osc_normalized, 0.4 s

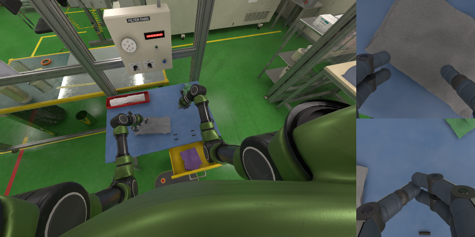R 579 -173 936, 28 -2 -96, 15 -99 6, 0, tips 0 -3 145, 12 4 146, -12 5 146. L 522 163 889, 14 -1 -99, 42 -91 6, 60, tips 0 39 145, 12 -38 147, -12 -37 147. Base. Camera 96 -15 1709, 45 -11 -88, -23 -97 0

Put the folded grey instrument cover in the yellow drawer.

[0.272, -0.332, 0.035, 0.094, 0.125, -0.409, 1.00, 0.000, -0.041, 0.030, 0.000, 0.028, 0.012, 0.000, 0.033, 0.023, 0.049, -0.197, -0.070, 0.028, 0.089, -0.391, 0.05, 0.000, 0.000, 0.000, 0.000, 0.000, 0.000, 0.000, 0.000, 0.000, 0.000, 0.000, 0.000]
